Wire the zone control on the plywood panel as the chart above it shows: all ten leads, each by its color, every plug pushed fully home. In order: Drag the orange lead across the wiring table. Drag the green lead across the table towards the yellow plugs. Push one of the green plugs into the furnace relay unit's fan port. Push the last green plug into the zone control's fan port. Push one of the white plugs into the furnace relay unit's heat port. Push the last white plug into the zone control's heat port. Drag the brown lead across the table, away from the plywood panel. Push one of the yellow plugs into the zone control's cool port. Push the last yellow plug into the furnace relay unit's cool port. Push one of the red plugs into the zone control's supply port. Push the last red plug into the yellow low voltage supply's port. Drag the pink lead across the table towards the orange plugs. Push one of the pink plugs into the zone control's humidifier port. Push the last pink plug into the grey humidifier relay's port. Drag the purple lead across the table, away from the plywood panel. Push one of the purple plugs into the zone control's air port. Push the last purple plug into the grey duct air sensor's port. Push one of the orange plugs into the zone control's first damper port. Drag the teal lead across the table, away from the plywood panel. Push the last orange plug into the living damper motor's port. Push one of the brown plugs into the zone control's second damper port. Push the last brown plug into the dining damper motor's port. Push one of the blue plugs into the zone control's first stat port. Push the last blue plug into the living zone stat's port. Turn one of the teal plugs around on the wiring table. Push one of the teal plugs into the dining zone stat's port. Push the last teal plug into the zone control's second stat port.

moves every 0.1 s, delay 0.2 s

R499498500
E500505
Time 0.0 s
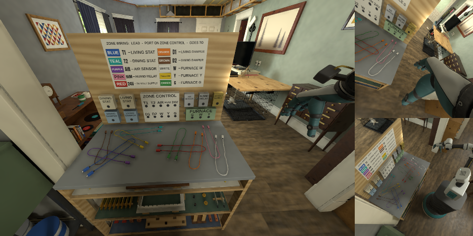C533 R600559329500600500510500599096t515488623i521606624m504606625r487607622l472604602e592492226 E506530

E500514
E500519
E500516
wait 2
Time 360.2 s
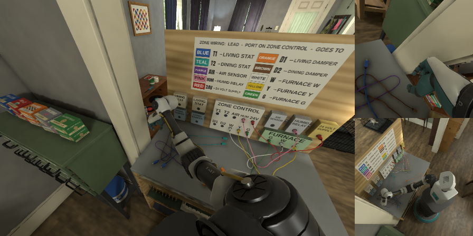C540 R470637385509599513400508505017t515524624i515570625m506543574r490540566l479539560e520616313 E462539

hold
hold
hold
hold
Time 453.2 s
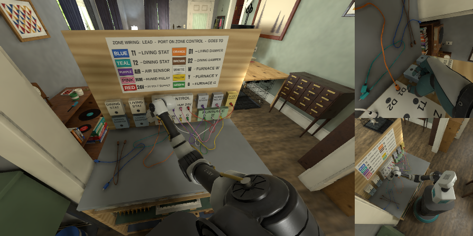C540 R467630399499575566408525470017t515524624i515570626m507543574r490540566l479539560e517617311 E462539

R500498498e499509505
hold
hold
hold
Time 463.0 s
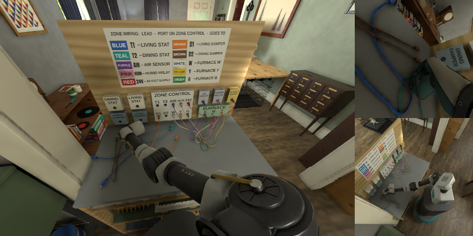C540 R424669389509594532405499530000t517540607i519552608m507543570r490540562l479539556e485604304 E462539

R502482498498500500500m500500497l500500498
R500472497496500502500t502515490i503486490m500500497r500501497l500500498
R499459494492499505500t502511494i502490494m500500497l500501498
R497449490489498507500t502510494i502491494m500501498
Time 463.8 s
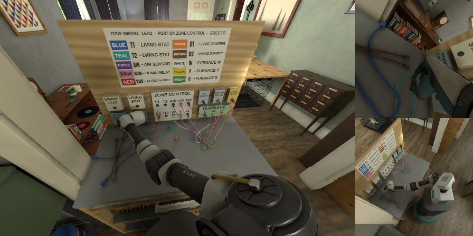C540 R424650385502598520404496529000t517539607i519551608m507544563r490541556l479540551e488607304 E462539

R498437488495499507500t503519487i504483487r500501500
R498436490496499507500t503520486i504482486
R499437493497500506500
R499437495497500506500
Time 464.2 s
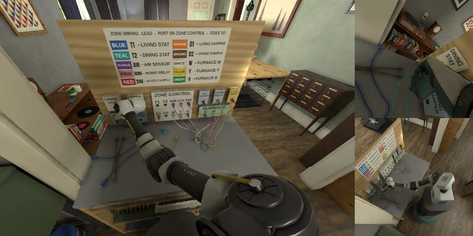C540 R422628380491599511404488527000t517540607i519551608m507544563r490542556l478541551e488605305 E462539

R500437496498500507500t503518488i504484488
R500437496498500508500t502514491i503488491m500501499r500501499l500501499
R500437496498501507500t501510494i502491494
R500437496498501507500
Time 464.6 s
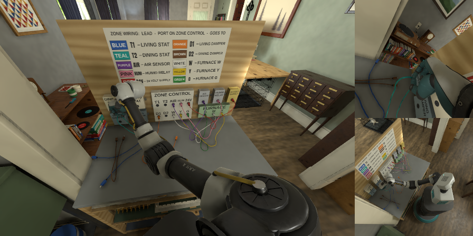C540 R421604378482598508406481527000t517540607i519551608m507544563r490543556l478542551e487599310 E462539

R501437496499501508500
R502438495499500508500
R502438493499500508500
R502441490499500508500
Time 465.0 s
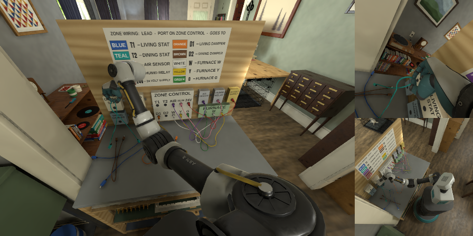C540 R421581377473596506408472529000t517539607i519551608m507545562r490544555l478542550e486590314 E462539

R503449489499500507500
R503460490499500505500
R502477493
hold
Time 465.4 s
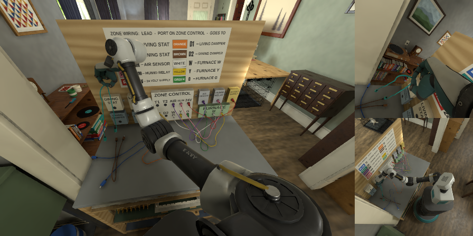C540 R422559375463593505412463529000t517539607i519552608m507545562r490544555l478542550e485581318 E462539

hold
hold
hold
hold
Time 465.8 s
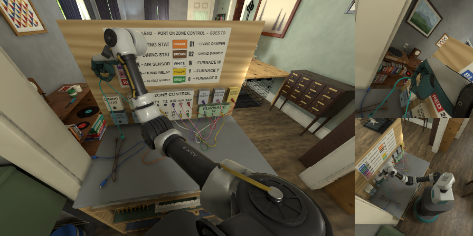C540 R422554373461592504412462529000t517539607i519552608m507545562r490544555l478543550e485578319 E462539

hold
hold
hold
hold
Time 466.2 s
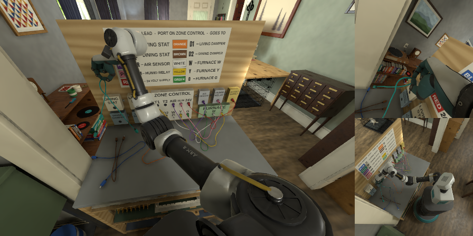C540 R422554373461592504412462529000t517539607i519552608m507545562r490544555l478543550e485578319 E462539

hold
hold
hold
hold
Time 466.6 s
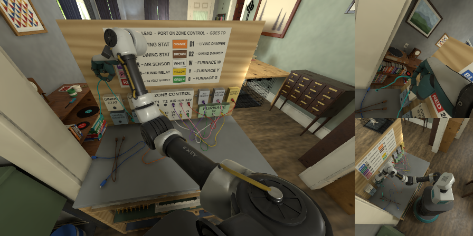C540 R422554373461592504412462529000t517539607i519552608m507545562r490544555l478543550e485578319 E462539

hold
hold
hold
hold
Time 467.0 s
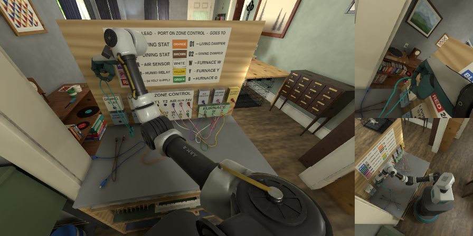C540 R422554373461592504412462529000t517539607i519552608m507545562r490544555l478543550e485578319 E462539

hold
hold
hold
hold
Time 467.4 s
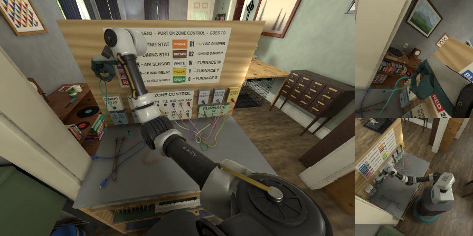C540 R422554373461592504412462529000t517539607i519552608m507545562r490544555l478543550e485578319 E462539

hold
hold
hold
hold
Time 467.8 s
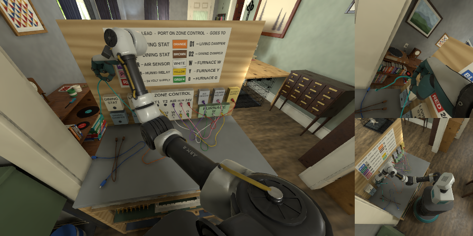C540 R422554373461592504412462529000t517539607i519552608m507545562r490544555l478543550e485578319 E462539

hold
hold
hold
hold
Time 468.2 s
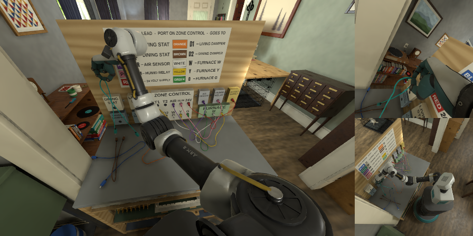C540 R422554373461592504412462529000t517539607i519552608m507545562r490544555l478543550e485578319 E462539

hold
hold
hold
hold
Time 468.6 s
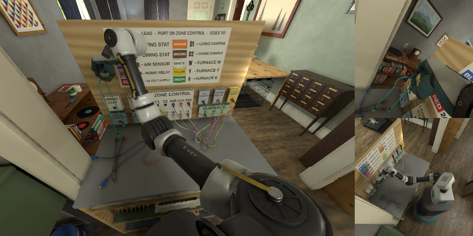C540 R422554373461592504412462529000t517539607i519552608m507545562r490544555l478543550e485578319 E462539

hold
hold
hold
hold
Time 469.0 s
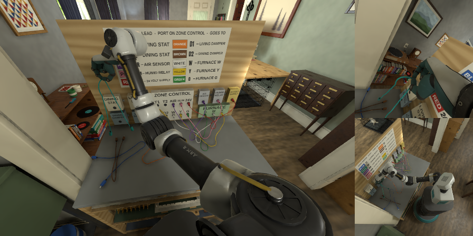C540 R422554373461592504412462529000t517539607i519552608m507545562r490544555l478543550e485578319 E462539

hold
hold
hold
hold
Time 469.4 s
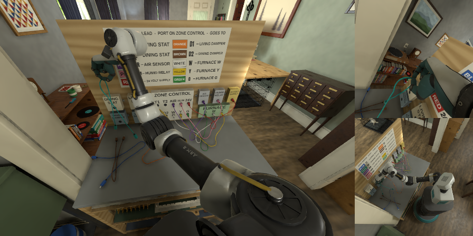C540 R422554373461592504412462529000t517539607i519552608m507545562r490544555l478543550e485578319 E462539

hold
R506503486499497502500
R513509473498493504500
R521515461498491506500
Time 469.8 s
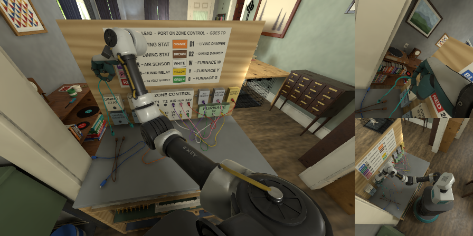C540 R422554373461592504412462529000t517539607i519552608m507545562r490544555l478543550e485578319 E462539

R524516455498489506500t502512492i503489492m500500501
R526517450497489505500t502514491i503487491
R526517448497488504500t502516489i503486489
R526518447497488503500t503518488i504484488
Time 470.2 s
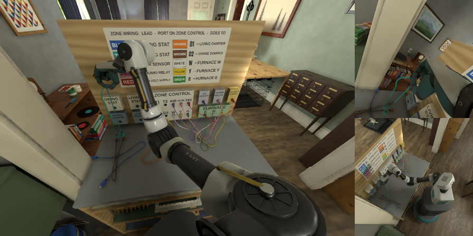C540 R429559361455589498413456521000t517539607i519551608m507545562r490544555l478543550e491591318 E462539

R525518447497488503500t503520486i504483486
R525520447497488501500t503520485i504482485
R524523449497488499500
R522531458497488496500i504482486
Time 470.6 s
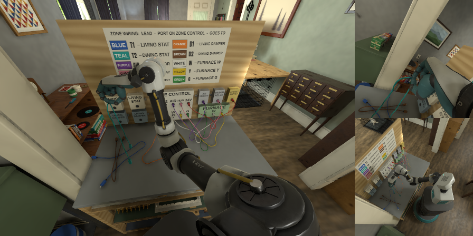C540 R438565342451587489413452510000t517540607i519551608m507545563r490544555l478543550e501605315 E462539

R521540470497489493500
R526546484498491489500
R532546494499494487500
R537542501501496486500
